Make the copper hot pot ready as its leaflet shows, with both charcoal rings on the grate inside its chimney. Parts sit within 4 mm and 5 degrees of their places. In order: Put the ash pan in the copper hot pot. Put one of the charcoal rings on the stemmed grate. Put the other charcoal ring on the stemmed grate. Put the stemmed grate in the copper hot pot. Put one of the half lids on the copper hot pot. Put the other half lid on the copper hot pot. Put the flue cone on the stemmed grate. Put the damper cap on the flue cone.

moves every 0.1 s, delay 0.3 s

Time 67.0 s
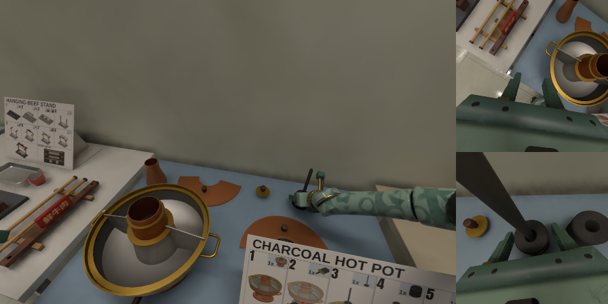C536 R576652383498570571600500503076e609567299 L395582297496588547600500510044e366552208 E484536

R503483476
R504479472499501500500
R512478474497503500500
R524479481495505499500
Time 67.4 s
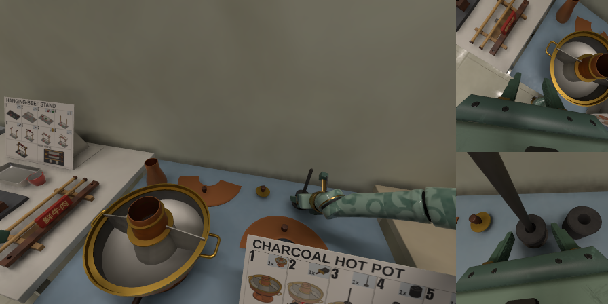C536 R576648378498570571600500503076e613564297 L395582297496588547600500510044e366552208 E484536

R534480489492507500503
R539481493490508501500
R536484496491508500500
R526489498494506500500
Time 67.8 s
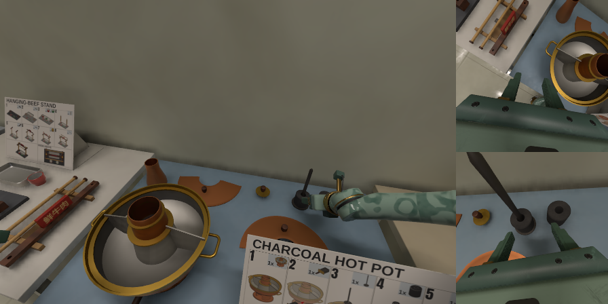C536 R584639368502574567600500497076e622557290 L395582297496588547600500510044e366552208 E484536

R515494500496503500500
R507497500
hold
hold
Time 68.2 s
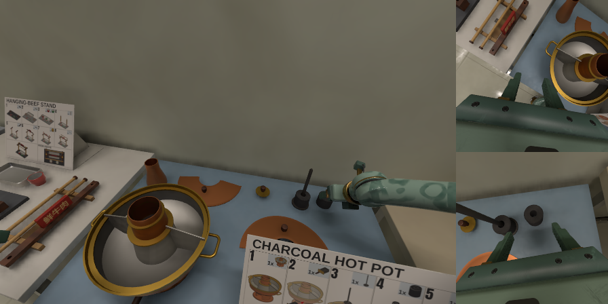C536 R597633366508581558599500487079e627551284 L395582297496588547600500510044e366552208 E484536

hold
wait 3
R500501501501500500500
R500505503502500500500
R501513508505500500500
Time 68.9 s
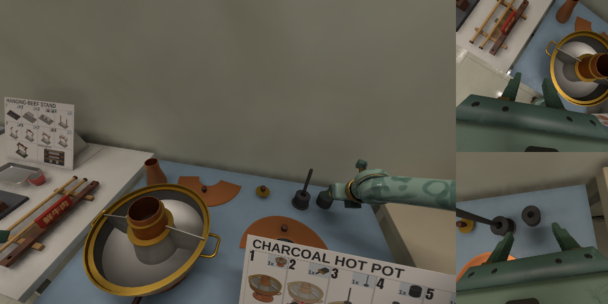C536 R598633366508582557599499487079e627550283 L395582297496588547600500510044e366552208 E484536

R503521514508501499500
R503526519509501499500
R502529521509500499500
R502527520507499500500
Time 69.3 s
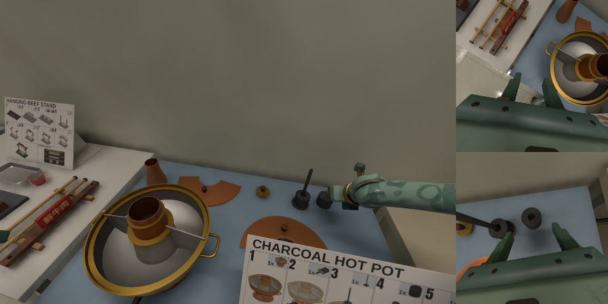C536 R599637369508579561599500486079e626552285 L395582297496588547600500510044e366552208 E484536

R502522519504500500500e483516515
R502518516
R501512513
R501508507
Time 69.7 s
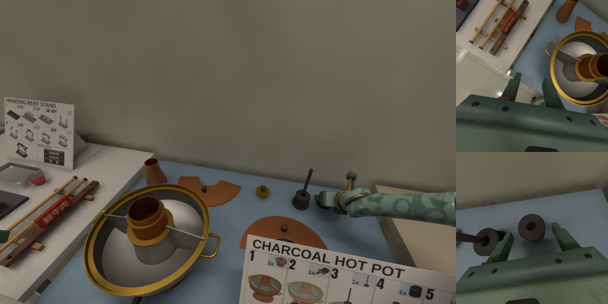C536 R600649378509572569599501486079e620561291 L395582297496588547600500510044e366552208 E484536

R501503504
hold
R500500500
R500500500500500500460
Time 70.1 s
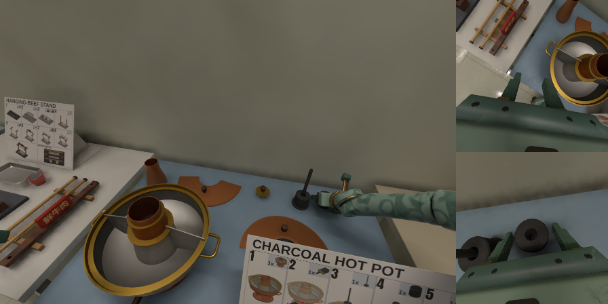C536 R600654383510571570599500486079e614565296 L395582297496588547600500510044e366552208 E484536

R500500500500500500460
R500499499501500500460
R500499499500500500490
R500499500500500500490
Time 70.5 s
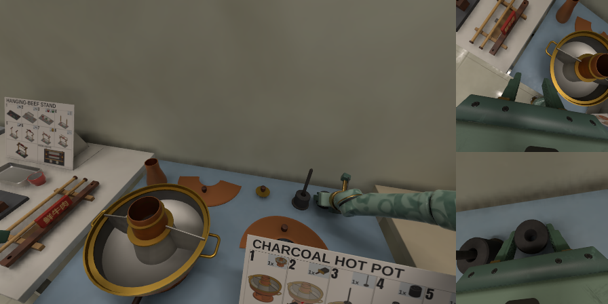C536 R600654384510571570599500486057e614566296 L395582297496588547600500510044e366552208 E484536

R500499500500500500490
hold
hold
hold
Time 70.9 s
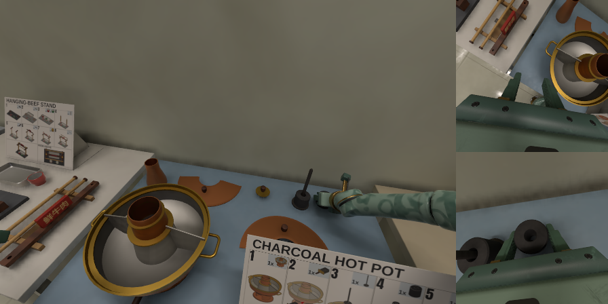C536 R600654383510571570599500486057e614566296 L395582297496588547600500510044e366552208 E484536

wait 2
R500498500
R500494500
R500485498
R499476496500499500500
R498466492500498500500
R496458487500498500500
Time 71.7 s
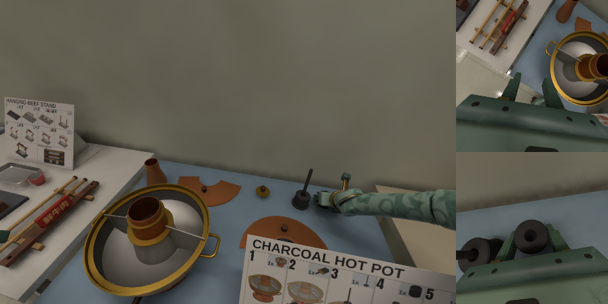C536 R600653383510571570599500486057e614565296 L395582297496588547600500510044e366552208 E484536

R494453482500497500500
R493452480500496500500
R491452480500497500500
R489451481500497500500
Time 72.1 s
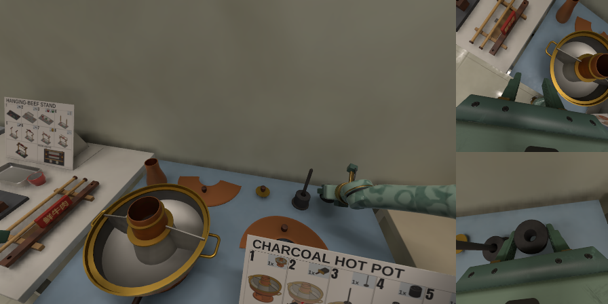C536 R599639380508571570599500488057e621556290 L395582297496588547600500510044e366552208 E484536

R487453484500496500500
R484453487500496500500
R477459496500496500500
R472468508500497500500
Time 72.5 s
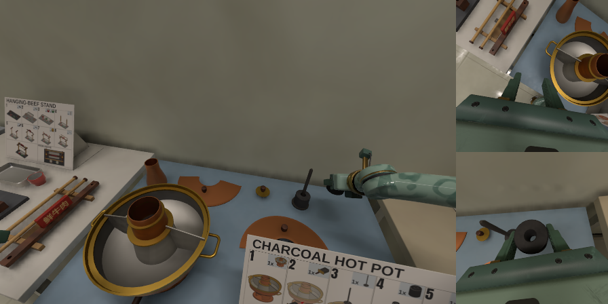C536 R595618371505571570600500493057e630548279 L395582297496588547600500510044e366552208 E484536

R471481522500497500500
R474492530500497500500e483502532
R480499528501497500500e483500529
R488501520
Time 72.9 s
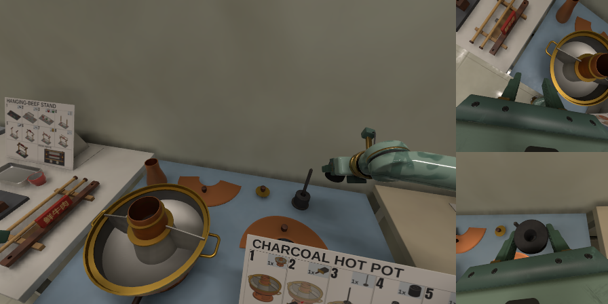C536 R586600369501571571600500499057e631545277 L395582297496588547600500510044e366552208 E484536

R494501509
R498500502
hold
hold
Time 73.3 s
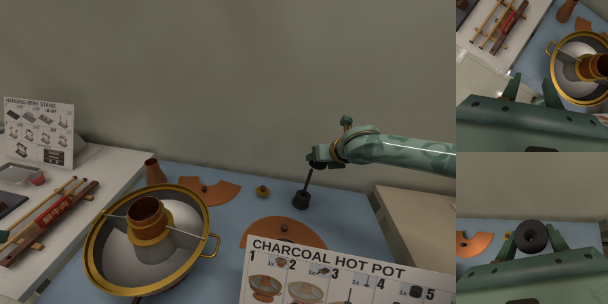C536 R577599380499571571600500502057e624545288 L395582297496588547600500510044e366552208 E484536

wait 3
R500500501
R500502502
R499507503
R498512503
R498516502499500500500
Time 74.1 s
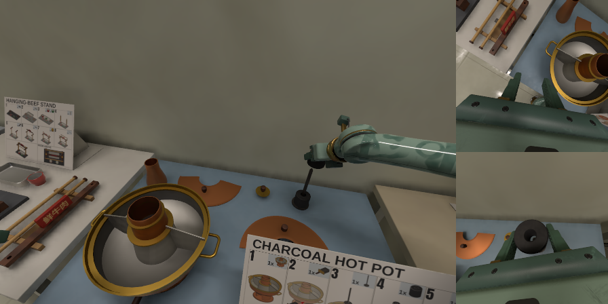C536 R576599381498570571600500502057e624546289 L395582297496588547600500510044e366552208 E484536

R499521501
R500528500
R500534499
R500540499
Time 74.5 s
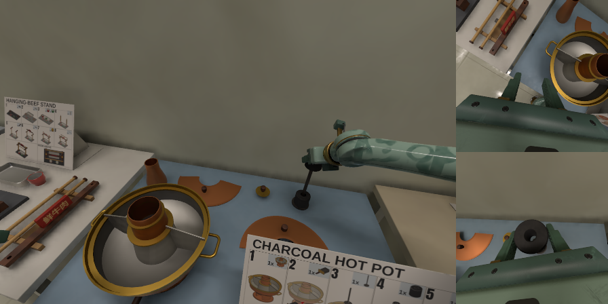C536 R576605383499571570600500502057e622547291 L395582297496588547600500510044e366552208 E484536

R499545499
R500542499
R500536498e491513506
R500527498e492510505
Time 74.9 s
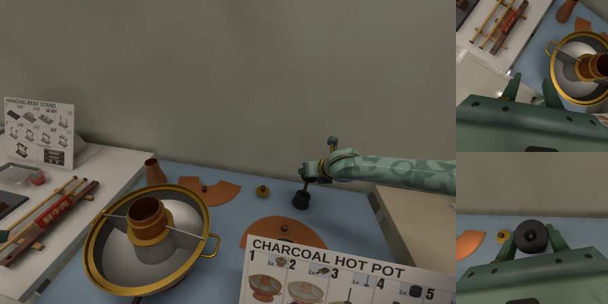C536 R576622383499571570600500502057e618554295 L395582297496588547600500510044e366552208 E484536

R500518499e494507504
R500511499e497505502
R499506500
R500502500
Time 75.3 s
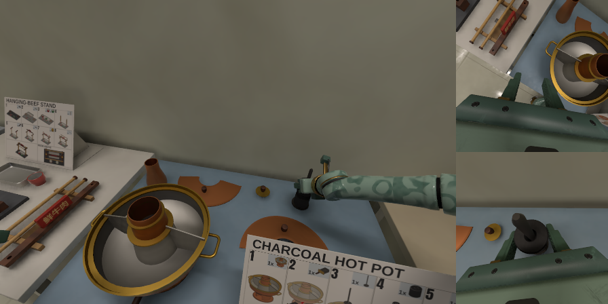C536 R576636383499571570600500502057e615559297 L395582297496588547600500510044e366552208 E484536

hold
hold
R501500499500500500500
hold
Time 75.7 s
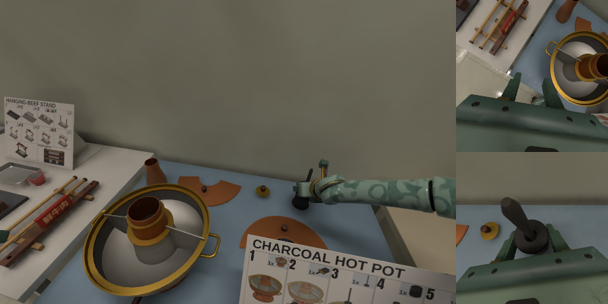C536 R576640383498571570600500502057e614560298 L395582297496588547600500510044e366552208 E484536

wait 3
R501499500
hold
R502499500
R501500500
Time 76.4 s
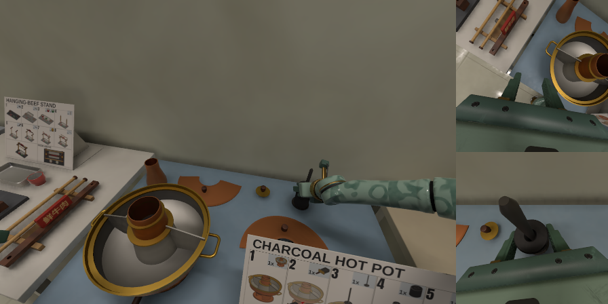C536 R576640383498571570600500502057e614560298 L395582297496588547600500510044e366552208 E484536

hold
hold
R500501500500500500519
hold
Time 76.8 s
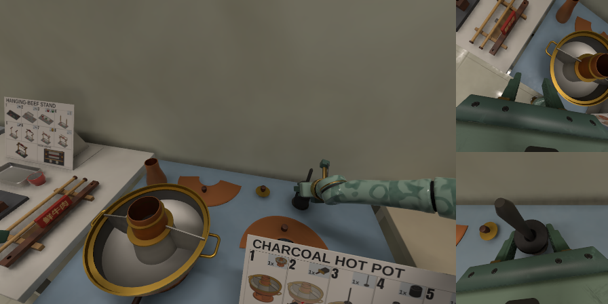C536 R576640383498571570600500502057e614560298 L395582297496588547600500510044e366552208 E484536

hold
hold
R500499498
R500497496
R500493491
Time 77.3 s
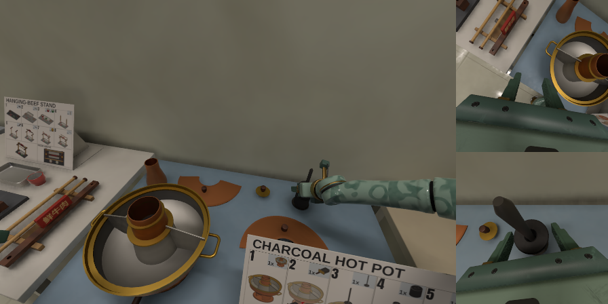C536 R576640383498571570600500502076e614560297 L395582297496588547600500510044e366552208 E484536

R500488483
R501483477
R501480473499499500500
R502479474496498500500
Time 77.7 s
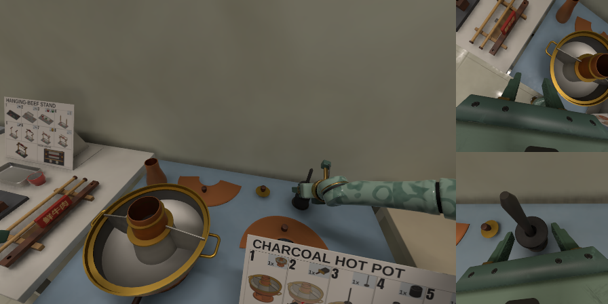C536 R576637379499571570600500502076e617559295 L395582297496588547600500510044e366552208 E484536

R503479480493496500500
R504481487490494499480
R504482492486492499500
R504482495484492498500
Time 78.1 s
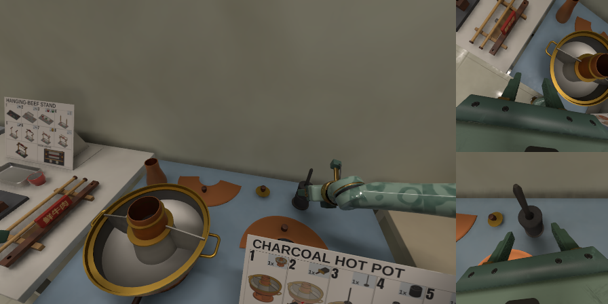C536 R577629369497574567600500505076e623554289 L395582297496588547600500510044e366552208 E484536

R505481495485492498500
R505482495485491498500
R505483495485491497500
R503485496488493497500
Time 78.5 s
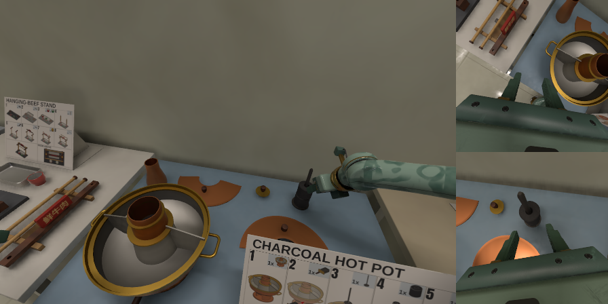C536 R579621365492586551599499516056e626549286 L395582297496588547600500510044e366552208 E484536

R502490498492496498500
R501494499495498499500
hold
hold
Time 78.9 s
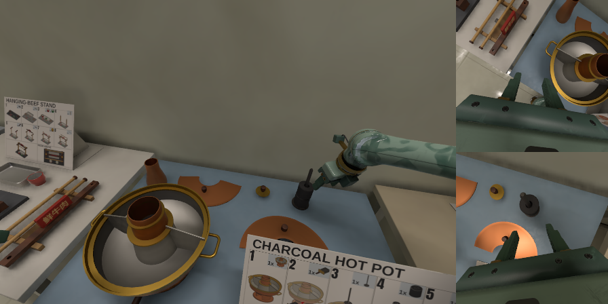C536 R581615363491594533596500527056e625546287 L395582297496588547600500510044e366552208 E484536

R500499500
hold
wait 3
R500500502501500500500
R499501506502500501500
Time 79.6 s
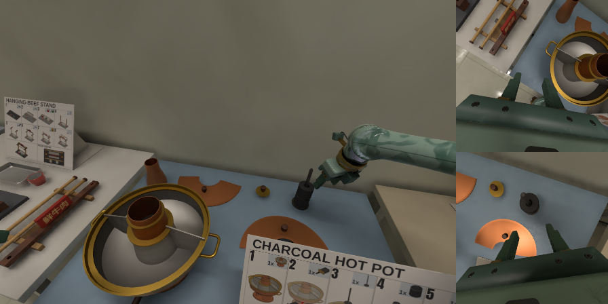C536 R581614363491595530596500528056e624546288 L395582297496588547600500510044e366552208 E484536

R495503516504500501500
R492506525506500501500e489501515
R491508530506500502500
R492507530506500502500
R494506524504500501500
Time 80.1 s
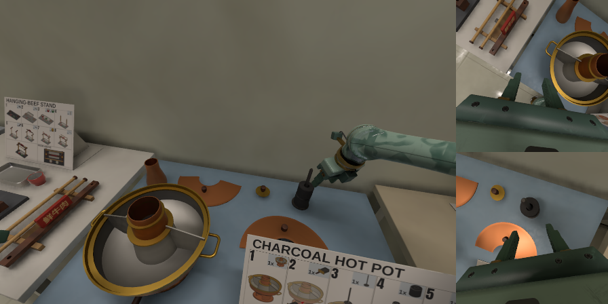C536 R580614367490594533596500528056e623546290 L395582297496588547600500510044e366552208 E484536

R495505517
R497503509502500500500
R499501504
hold
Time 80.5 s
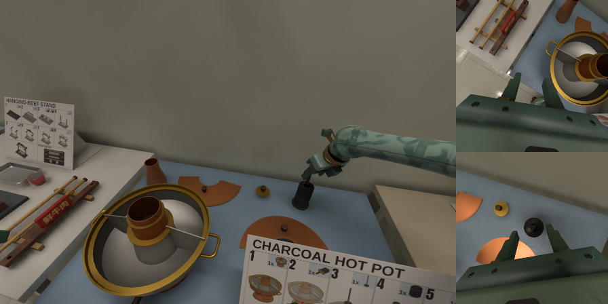C536 R576618379488591539596500528056e617548297 L395582297496588547600500510044e366552208 E484536

hold
R500499499500500500460
R500499499500500500460
R500499500500500500461
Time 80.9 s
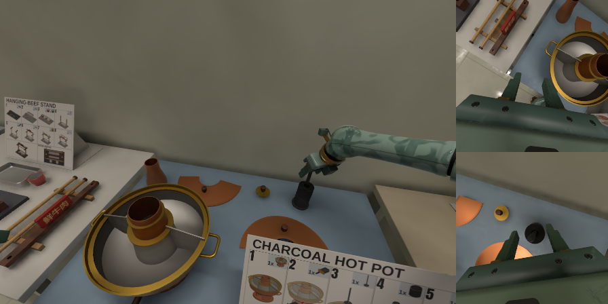C536 R575619382488590541596500528056e615549299 L395582297496588547600500510044e366552208 E484536

R500500500
hold
hold
hold
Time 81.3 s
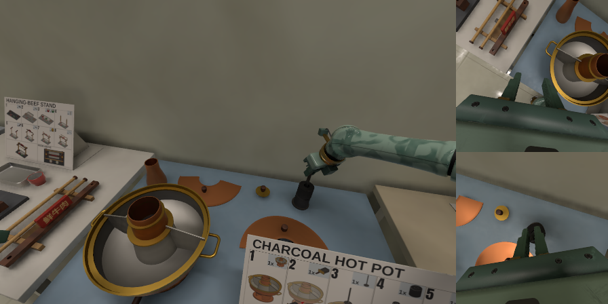C536 R575619382488591541596500528012e615549299 L395582297496588547600500510044e366552208 E484536

hold
hold
R501501500
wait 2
R501500500
R501499500
R500496500
R498492499500499500500
R493485497500497500500
R488479495501495500500
